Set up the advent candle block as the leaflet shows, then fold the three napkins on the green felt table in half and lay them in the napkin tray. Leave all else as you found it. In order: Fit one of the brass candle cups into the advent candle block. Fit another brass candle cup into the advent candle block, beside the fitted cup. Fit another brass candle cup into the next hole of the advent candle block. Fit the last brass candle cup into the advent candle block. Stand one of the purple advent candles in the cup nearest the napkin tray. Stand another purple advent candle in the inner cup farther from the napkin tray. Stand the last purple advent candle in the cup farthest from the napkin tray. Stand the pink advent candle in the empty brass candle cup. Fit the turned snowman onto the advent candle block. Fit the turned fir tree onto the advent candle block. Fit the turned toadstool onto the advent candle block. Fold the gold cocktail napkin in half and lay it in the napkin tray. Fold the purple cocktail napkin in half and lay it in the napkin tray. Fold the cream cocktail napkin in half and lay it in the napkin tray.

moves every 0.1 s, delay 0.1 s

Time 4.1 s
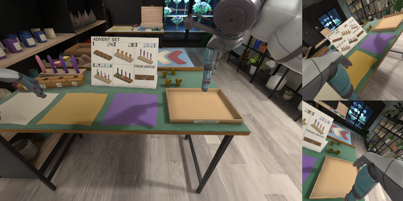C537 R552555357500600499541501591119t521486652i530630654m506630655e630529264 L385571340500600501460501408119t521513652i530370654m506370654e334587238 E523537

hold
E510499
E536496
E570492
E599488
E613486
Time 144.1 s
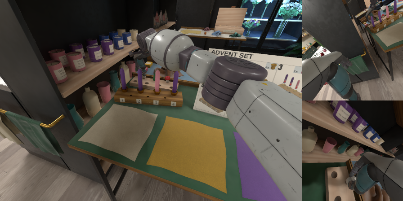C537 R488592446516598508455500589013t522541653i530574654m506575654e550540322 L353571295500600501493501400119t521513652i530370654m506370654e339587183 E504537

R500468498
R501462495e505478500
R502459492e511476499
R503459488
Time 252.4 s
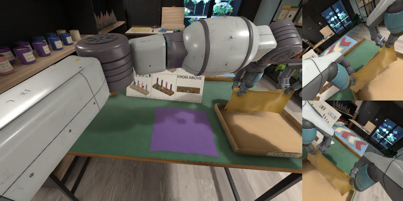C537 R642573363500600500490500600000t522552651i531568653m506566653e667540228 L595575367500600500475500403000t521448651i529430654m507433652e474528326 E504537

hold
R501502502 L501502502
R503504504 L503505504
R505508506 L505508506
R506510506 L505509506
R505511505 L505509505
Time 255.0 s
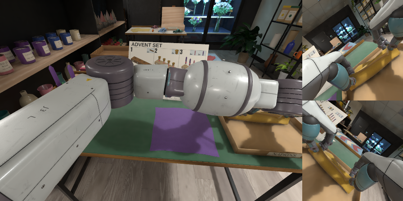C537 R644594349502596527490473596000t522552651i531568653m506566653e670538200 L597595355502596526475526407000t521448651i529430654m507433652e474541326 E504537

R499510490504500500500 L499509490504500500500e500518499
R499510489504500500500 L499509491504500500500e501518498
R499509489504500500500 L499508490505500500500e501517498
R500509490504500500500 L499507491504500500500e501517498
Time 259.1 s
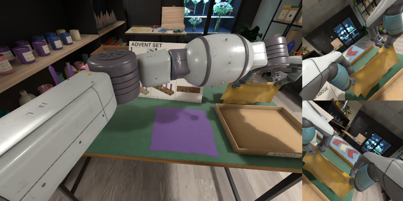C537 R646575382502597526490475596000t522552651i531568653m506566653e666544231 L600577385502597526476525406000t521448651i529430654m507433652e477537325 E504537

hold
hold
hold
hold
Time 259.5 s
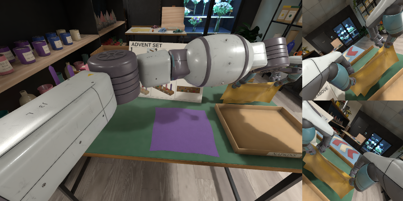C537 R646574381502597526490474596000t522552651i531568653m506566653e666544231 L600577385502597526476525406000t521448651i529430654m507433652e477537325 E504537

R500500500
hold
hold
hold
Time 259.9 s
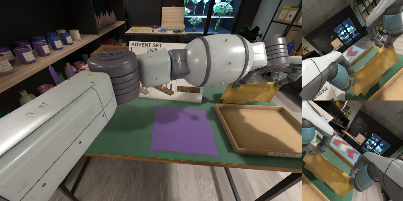C537 R646574382502597526490474596000t522552651i531568653m506566653e666544231 L600577385502597526476526406000t521448651i529430654m507433652e477537325 E504537

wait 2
R500503498 L500503499
R500506496 L500506497
R500509494 L500510495
R499509492 L500510493e497503500
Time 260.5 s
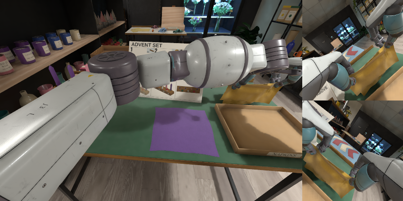C537 R646576380502597526490474596000t522552651i531568653m506566653e666544230 L600578384502597526476526406000t521448651i529430654m507433652e477538325 E504537

R499509489 L499510492e498502501
R499506487 L499508490
R499505486 L499506488
R499502486 L499503487
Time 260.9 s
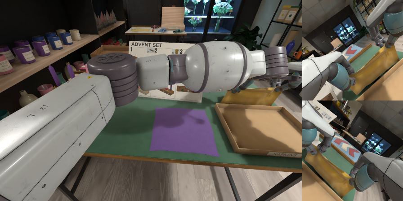C537 R646579376502597526490474596000t522552651i531568653m506566653e667544226 L599582381502597526476526406000t521448651i529430654m507433652e476539326 E504537

R499503484 L499503485
R500502483 L498503485
R499503483 L499502484
R499503484 L499502485e498498500
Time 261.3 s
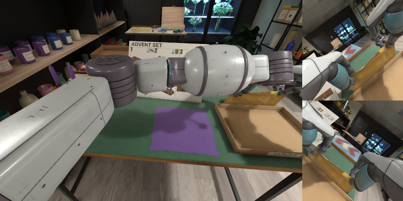C537 R645580370502596526490474596000t522552651i531568653m506566653e668543220 L599583375502597526476526407000t521448651i529430654m507433652e475541326 E504537

R499504485 L499503485
R500504485 L499502485
R499505484 L499504485
R499505484 L499503485
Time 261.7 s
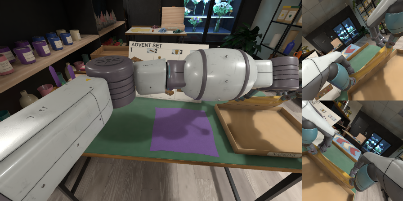C537 R645582363503596526490474596000t522552651i531568653m506566653e669541213 L598584369502596526476526407000t521448651i529430654m507433652e474541326 E504537

R499505485 L499504485
R499505485501500501500 L499504485
R499505485 L499504485e500499500
R499506485 L499504486501500500500
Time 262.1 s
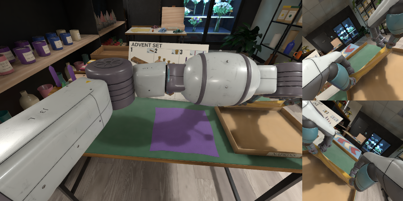C537 R644584358502596527490474596000t522552651i531568653m506566653e670539207 L598586363502597526476526407000t521448651i529430654m507433652e474543326 E504537

R499506485 L499504486
R499507486501500500500 L499505486
R499507486 L499506486501500500500
R499508485 L499506486
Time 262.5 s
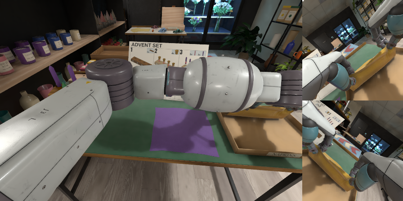C537 R644586351502596528490472596000t522552651i531568653m506566653e670537200 L597588357502596527476527407000t521448651i529430654m507433652e474543326 E504537

R499508485501499500500 L499507486
R499508486 L499506486501500500500e502500500
R500508486501500500500 L500507486
R499508486501500500500 L499507486501500501500
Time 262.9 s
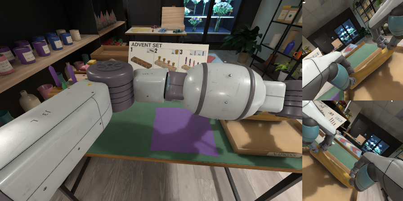C537 R644589346502596529490471595000t522552651i531568653m506566653e670535194 L597590352502596529476528407000t521448651i529430654m507433652e474545326 E504537

R499508486501500500500 L499507487501500501500
R499509486502500500500 L499507486502500500500
R500509487e499498486 L499508487
R499509486502500500500 L499508487502500500500
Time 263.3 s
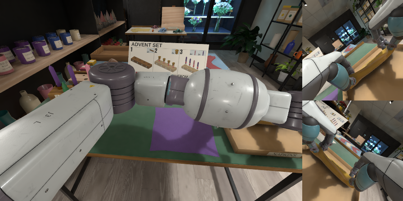C537 R643592340502595531490469595000t522552651i531568653m506566653e669532189 L597592346502595531475530408000t521448651i529430654m507433652e475546326 E504537

R499508487 L499507487502500500500
R499510486501500500500 L499508486502500500500
R499510488 L499508487
R499511488 L499509488e502512498
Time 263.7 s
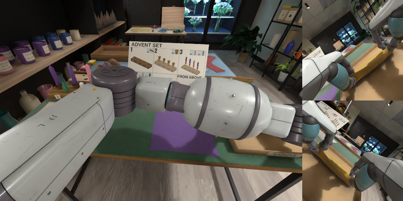C537 R643596335503594533490467594000t522552651i531568653m506566653e668531183 L596596340503594534476533409000t521448651i529430654m507433652e475548325 E504537

R500510490 L499509490e501516498
R499509492 L500509492e502519497
R499507494 L500507494e501514498
R500506495 L500505495
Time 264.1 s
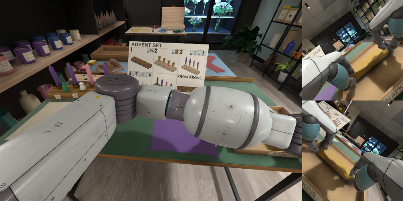C537 R642600331503594533490467594000t522552651i531568653m506566653e668530180 L596600337502594533476533409000t521448651i529430654m507433652e476554325 E504537

hold
hold
R500500500501500500500
R500500500
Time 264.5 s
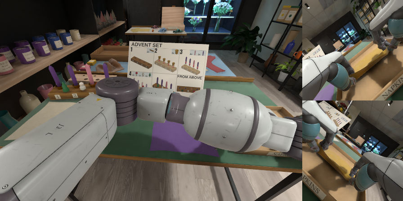C537 R642601330503594533490467594000t522552651i531568653m506566653e667530179 L596600336502594534476533409000t521448651i529430654m507433652e476556324 E504537

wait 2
Rt502518493i499488495m500495498 Lt503483493i500514495m500504499
Rt501508497i499494498m500499499 Lt501492497i500508497m499501500
R500499500t499496501i499502501m500505501 L500499500t500505501i500499500m499495501
R500499499t499492502i499505501m500507501 L500499499t500509502i500497501m500494502
Rt499491502i500505501m500507501 Lt500509502i500496501m500494502
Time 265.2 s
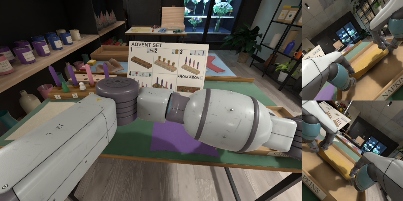C537 R642601330502594534490466594000t522551652i530568654m506567653e667530179 L596600336502594534476533409000t522449651i530430654m506433653e476556324 E504537

Rt500493501m500503501 Lm500497501
Rt500496500i500503500m500502500 Lt500504500i500497500m500497500
R500499500t500497500m500502500 L500499500
Ri500502500
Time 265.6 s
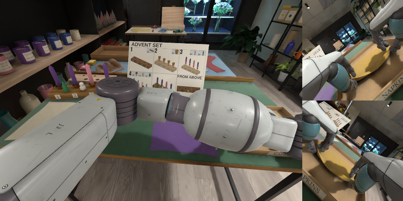C537 R642601329503594534490466594012t521542653i530574655m506574655e667529179 L596600335502594534476533409012t521458653i530426655m506426655e476556324 E504537

Rt500499500
Rt500497500i500503500m500503500 Lt500503500i500497500m500497500
hold
Lm500498500
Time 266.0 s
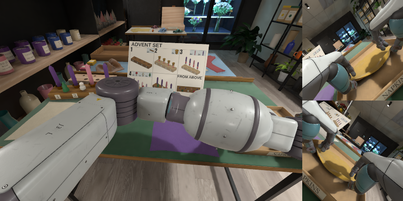C537 R642601329503594534490466594018t521539653i530577654m506577654e667529179 L596600335502594534476533409017t521461653i530424655m506423655e476555324 E504537

hold
R500499499t500498500i500503500m500502500 L500499499t500502500i500497500m500498500
hold
Ri500502500m500502500 Lt500502500i500498500m500498500
hold
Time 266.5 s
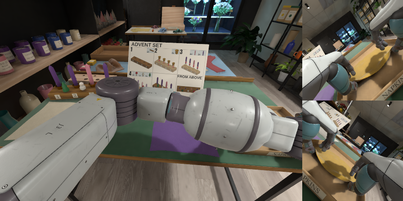C537 R642600329503594534490466594023t521537653i530580654m506579654e667529178 L596600335502594534476533409022t521463653i530420655m506421655e476555324 E504537

R500500500t501497500i500502500m500503500 Lt500503500i500498500m500497500
R500499500 L500499500
Li500498500
Rt500499500
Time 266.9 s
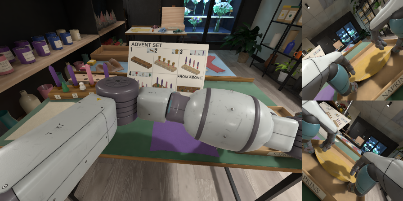C537 R642600329503594534490466594028t521534653i530582654m506583654e667529178 L596599335502594534476533409028t521466653i530418655m506418655e476555324 E504537

Rt500497500i500503500m500503500 Lt500503500i500497500m500497500
R500500499 L500500499
Rm500502500 Lm500498500
hold
R500498499 L500498498
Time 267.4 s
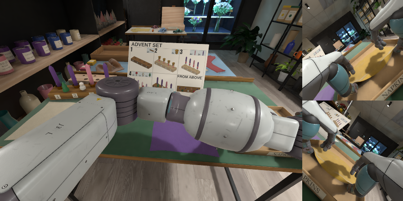C537 R642600329503594534490466594034t521531653i530585654m506585654e667529178 L596599335502594534476533409034t521469653i530415655m506415655e477555324 E504537

R500496496 L500496495
R499494493 L500493493
R499493492 L499493491
R499493493 L499493491
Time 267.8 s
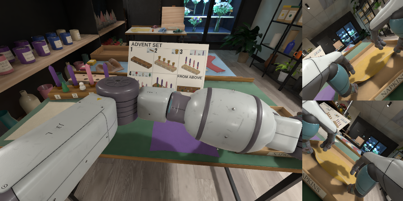C537 R642599327503594534490466594034t521531653i530585654m506585654e667528176 L596598333502594533476533409034t521469653i530415655m506415655e477555324 E504537

R500493493 L499494491
R500494493t500499500i500501500m500501500 L500493492t501501500i500499500m500499500
R500494493 L500493492e503494500
R500492494499500500500t500497500i500502500m500502500 L499492493t500503500i500498500m500498500e502493500
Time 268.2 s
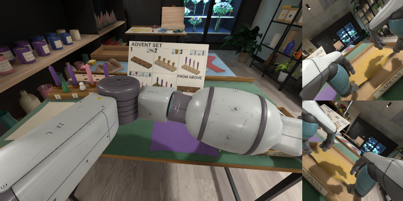C537 R642596324503594534490466594035t521531653i530585654m506586654e666526173 L595595330503594534476533409034t521469653i530415655m506415655e478554324 E504537

R500490496497500500500t500498500i500502500 L499490495498500500500i500498500e502494500
R500488498495500500500t500497500i500503500m500503500 L500488497495500500500t500503500i500497500m500497500e500493501
R500488499495500501500 L500488499494500500500e499488502
R500488500495500501500t500497500i500503500m500503500 L500488499495500501500t500503500i500497500m500497500e499484502
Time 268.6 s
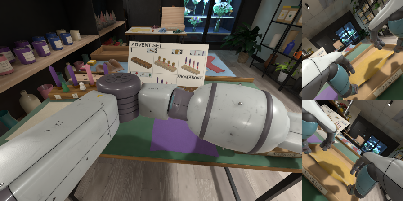C537 R642593323503595532490469594039t521529653i530587654m506587654e665525172 L595592327503595532476532408039t521472653i530413655m506413655e478552324 E504537

R500488499495500500500 L499488497495500501500e499482502
R498487501495500500500t500497500i500503500m500503500 L499486499495500501500t500503501i500497500m500497500e498479502
R497486505494500500500 L498486504494500500500e495474503
R497485509493500501500t500497500i500502500m500503500 L497485508493500500500t500503500i500498500m500497500e492469503
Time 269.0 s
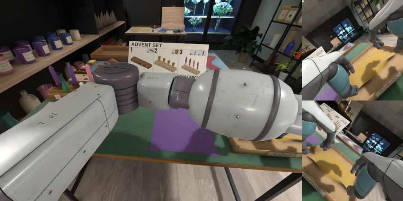C537 R642587322502597524490476597045t521526653i530591654m506591654e666524173 L595587326502597524475524406045t521475653i530409655m506409655e478545325 E504537

R497485511493500501500t500497500i500502500 L496486509493500500500i500498500e490468503
R497485510494500500500t500497500i500503500m500502500 L496485509493500500500e493473501
R496486509494500500500t501497500m500502500 L496485509493500501500t501503500i500497500m500498500e493480501
R498488507495500500500m500502500 L497487507495500500500e495482500
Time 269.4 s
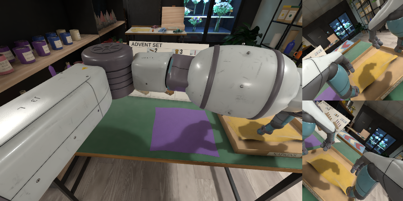C537 R640581325501599515490485598051t521522653i530594655m506594655e667527180 L594581329501599515475515404051t521478653i530406655m506406655e475533326 E504537

R498494504 L498494504497500500500
R500498502499500500500t500499500 L500498501
R500500500
hold
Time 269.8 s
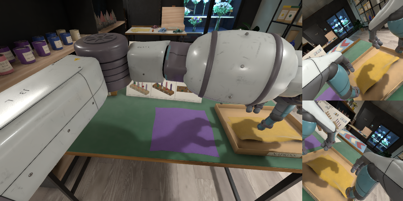C537 R640578327501599510490490599055t522520653i530595655m506596655e668529184 L593578331501600510475510404055t522480653i530404655m506405655e473528326 E504537

Lt500501500i500499500m500499500
L501502504m500498500
L502503509501500500500m500499500
L503505514t500503500i500498500m500497500
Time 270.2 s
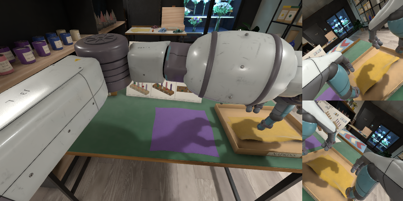C537 R640578327501599510490490599055t522520653i530595655m506596655e668529185 L593578332501599510475510404057t522480653i530404655m506403655e473529326 E504537

L503507516t500501500i500499500m500499500
L503509518t500504500i500496500m500496500
L504510518501500500500t500501500i500499500m500499500e501502500
L504511518t500504500i500496500m500496500
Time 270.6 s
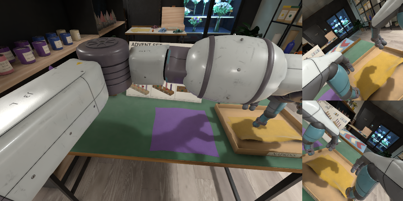C537 R640578327501599510490490599055t522520653i530595655m506596655e668529184 L594581338500599511475510404062t521483653i530401655m506401655e473531326 E504537

L504511516t500501500i500499500m500499500
L503513515t500504500i500496500m500496500
L503513514501500499500t500505500i500495500m500496500
L503514513
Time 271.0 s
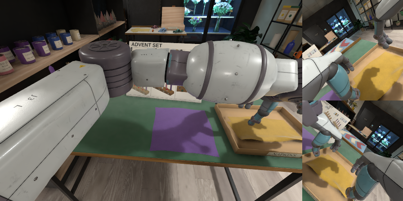C537 R640578327501599511490490599055t522520653i530595655m506596655e668529184 L596586345500599511475511404068t521486653i530398655m506398655e474532326 E504537

L503515512
L503517511
L502518510e501507500
L502518508
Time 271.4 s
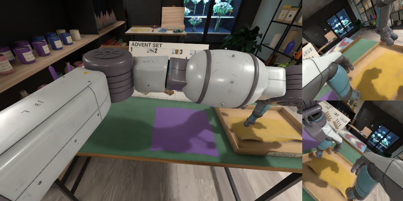C537 R640578327501599511490490599055t522520653i530595655m506596655e668529184 L597591349501599512475512404074t521489653i530395655m505395655e474537326 E504537

L501516507
L501513504
L501509503e501514499
L500505502
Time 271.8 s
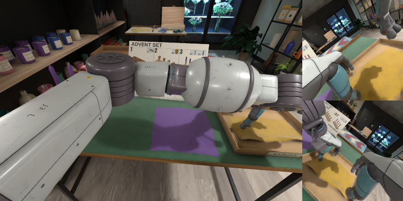C537 R640578327501599510490490599055t522520653i530595655m506596655e668529184 L598598352501599512475512404074t521489653i530395655m506395655e475539326 E504537

hold
hold
hold
L501502500
L500505500
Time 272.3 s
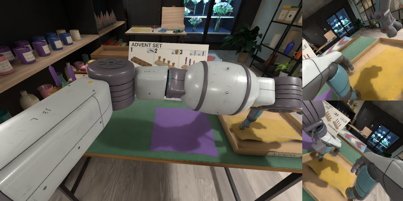C537 R640579327501599511490490599055t522520653i530595655m506596655e668529184 L598599353501599512475512404074t521489653i530394655m506395655e474543326 E504537

L500505500
hold
hold
L500500499
hold
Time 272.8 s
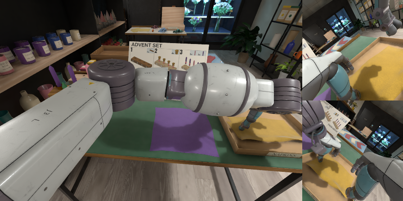C537 R640579327501599510490490599055t522520653i530595655m506596655e668529184 L598601353501599512475512404074t521489653i530394655m506395655e475544326 E504537

hold
L500501500
L500502500
L500502500
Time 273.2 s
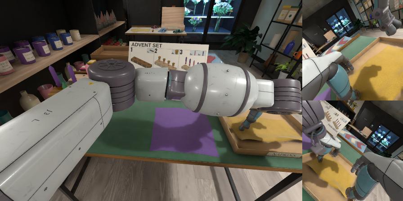C537 R640579327501599511490490599055t522520653i530595655m506596655e668529184 L598601353501599512475512404074t521489653i530394655m506395655e474544326 E504537

hold
hold
L500502500
L500503500
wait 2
L500502499
L499501498
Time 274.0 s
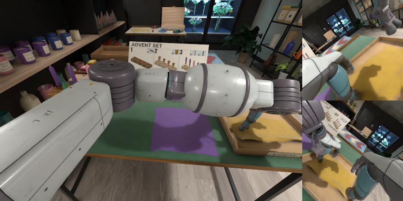C537 R640579327501599511490490599055t522520653i530595655m506596655e668529185 L598601353501599512475511404074t521489653i530394655m506395655e475544326 E504537

L499501497
L499501496t500502500
L499501496
L498501496t500503500
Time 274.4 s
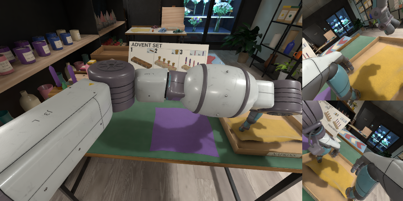C537 R640579327501599511490490599055t522520653i530595655m506596655e668529185 L598601351501599512475512404073t521488653i530394655m506395655e474544326 E504537

L498501496
L498501495
L498501495
L498501496t501503500
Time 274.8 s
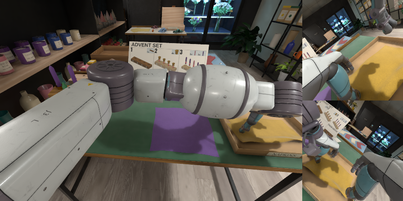C537 R640579327501599511490490599055t522520653i530595655m506596655e668529185 L597601350501599512475512404074t521489653i530394655m505395655e474544326 E504537

L499501497
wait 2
Lt500502500
hold
R498500504499500500500t500497500i500504500m500503500 L500496499t499500500i500501500
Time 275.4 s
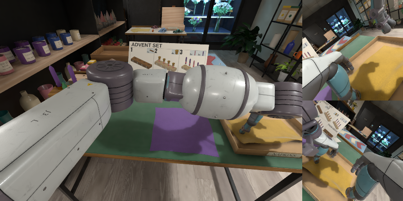C537 R640579327501599511490490599055t522520653i530595655m506596655e668529185 L596601349501599512475512404075t522490653i530394655m505395655e473545326 E504537

R495499509498500500500t500493500i500507500m500507500 L500486499500500500500e500490501
R489499513498500500500t500497500i500503500m500503500 L499476499499500500500i499500500e499485501
R481499512498500500500t500496500i500504500m500504500 L498470499t500496500i500502500m500502500e498483501
R473499510498500500500t500499500i500501500m500501500 L493471498498500500500t500499500i500501500e493484502
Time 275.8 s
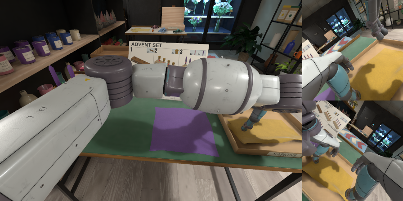C537 R637578331500600508490492599065t521516653i530600655m506601655e669531189 L596595348501599511475511404075t521490653i530395655m505395655e473541326 E504537

R466500509i500502500 L486476498t500499500m500501500
R463500509499501500500i499500500 L476479498498500501500t500495500i500504500m500502499
R460501509499501500500 L466482498498501501500t500499500i500501500m500501500
R460501508499501500500t500501500i500499500m500499500 L457485498497501500500t500499500m500501500e457493506
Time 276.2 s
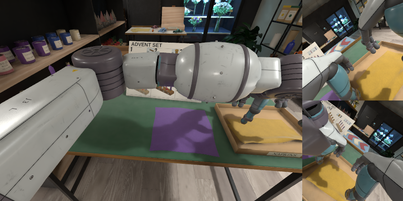C537 R625578334500600507491493599067t521515653i530602655m505602655e670535198 L591586347501600509475509404070t521488653i530397655m506397655e468536328 E504537

R460500507499501500500 L451488499t500496500i500503500m500503500e451494505
R461500507 L450490499498501500500t500499500i500501500m500501500e450495503
R461502507499500500500 L451494500497501501500t500496500i500503500m500502500e452499501
R461503507498500500500 L454498500t500501500i500499500m501500500e455499499
